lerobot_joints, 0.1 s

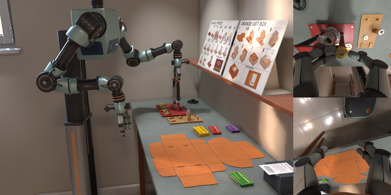R joints -45 6 137 4 -84 -85, 216 -249 128, 14 0 -99, 0 100 0, 74, tips 0 -46 145, 12 45 147, -12 45 147. L joints 11 40 100 42 -109 108, 453 430 237, 0 0 -100, 19 -98 0, 27, tips 0 23 129, 12 -21 131, -12 -22 130. Torso joints 937. Base. Camera 513 -1608 645, -13 96 -25, 99 13 -4
{"right_j1.pos": -44.8, "right_j2.pos": 6.4, "right_j3.pos": 136.9, "right_j4.pos": 4.0, "right_j5.pos": -84.0, "right_j6.pos": -85.3, "right_grip.pos": 59, "right_thumb_x.pos": 0.0, "right_thumb_y.pos": -46.1, "right_thumb_z.pos": 145.2, "right_index_x.pos": 11.5, "right_index_y.pos": 45.0, "right_index_z.pos": 146.7, "right_middle_x.pos": -11.5, "right_middle_y.pos": 44.9, "right_middle_z.pos": 146.7, "left_j1.pos": 11.2, "left_j2.pos": 40.4, "left_j3.pos": 100.0, "left_j4.pos": 42.1, "left_j5.pos": -108.9, "left_j6.pos": 108.0, "left_grip.pos": 22, "left_thumb_x.pos": 0.0, "left_thumb_y.pos": 22.6, "left_thumb_z.pos": 129.4, "left_index_x.pos": 11.5, "left_index_y.pos": -21.4, "left_index_z.pos": 130.9, "left_middle_x.pos": -11.5, "left_middle_y.pos": -22.1, "left_middle_z.pos": 130.4, "t1.pos": 936.5, "forward.pos": 0.0, "left.pos": 0.0, "turn_left.pos": 0.0}

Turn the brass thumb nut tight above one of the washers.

{"right_j1.pos": -44.8, "right_j2.pos": 6.4, "right_j3.pos": 136.9, "right_j4.pos": 4.0, "right_j5.pos": -84.0, "right_j6.pos": -85.2, "right_grip.pos": 59, "right_thumb_x.pos": 0.0, "right_thumb_y.pos": -46.3, "right_thumb_z.pos": 145.2, "right_index_x.pos": 11.5, "right_index_y.pos": 45.3, "right_index_z.pos": 146.8, "right_middle_x.pos": -11.5, "right_middle_y.pos": 45.2, "right_middle_z.pos": 146.7, "left_j1.pos": 11.3, "left_j2.pos": 40.3, "left_j3.pos": 99.8, "left_j4.pos": 42.2, "left_j5.pos": -108.9, "left_j6.pos": 135.9, "left_grip.pos": 21, "left_thumb_x.pos": 0.0, "left_thumb_y.pos": 22.2, "left_thumb_z.pos": 129.4, "left_index_x.pos": 11.5, "left_index_y.pos": -21.0, "left_index_z.pos": 130.7, "left_middle_x.pos": -11.5, "left_middle_y.pos": -22.1, "left_middle_z.pos": 130.3, "t1.pos": 936.5, "forward.pos": 0.0, "left.pos": 0.0, "turn_left.pos": 0.0}
